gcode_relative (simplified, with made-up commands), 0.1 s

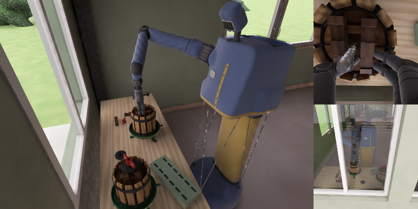R 637 -279 282, 0 3 -100, 11 99 3, 32, tips 0 -26 177, 15 28 178, -15 28 178. Base. Camera 890 893 1095, -27 -80 -54, -94 34 -4

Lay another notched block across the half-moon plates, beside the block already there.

G91 G1 X0.8 Y-0.8 Z10.5 A0.0 B0.0 C-0.8 S42.2
M100 (middle) 0.0 -1.0 0.0
